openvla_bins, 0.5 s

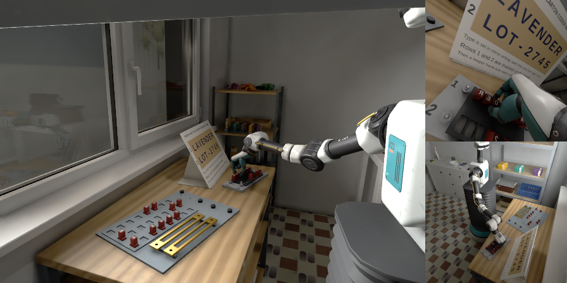R 130 168 1380, 0 97 24, -80 -14 58, 6, tips 15 30 124, 16 57 126, 7 44 70, -10 41 62, -22 40 56. Base. Camera 544, 2 -97 -25

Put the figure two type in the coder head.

128 123 127 128 128 128 31 128 121 129 128 135 129 128 128 128 128 128 128 128 128 128 128 128 128
